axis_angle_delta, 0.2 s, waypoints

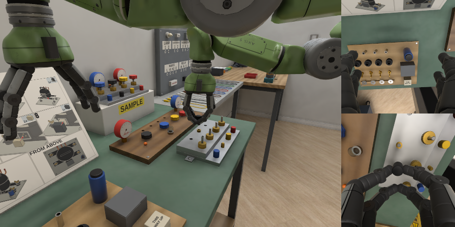R 432 -57 83, 1 0 -100, -91 -41 -1, 11, tips 19 -14 146, 18 14 146, -18 4 146, -18 -6 146. L 529 324 193, 0 0 -100, 0 -100 0, 126, tips 18 74 147, 18 -74 147, -18 -74 147, -18 74 147. Base. Camera 156 473 323, 55 -76 -35, -81 -59 0

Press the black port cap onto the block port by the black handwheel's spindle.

right position: -5.3 -0.9 0.3; rotation: -0.01 0.02 1.00 26.5; gripper: 0.0; thumb: 0.0 1.1 -0.5; index: 0.0 -1.5 -0.6; middle: 0.0 -1.6 -0.8; ring: 0.0 1.5 -0.7
left position: 0.0 0.0 0.0; rotation: 0.57 -0.82 -0.05 0.2
base: 0.0 0.0 0.0
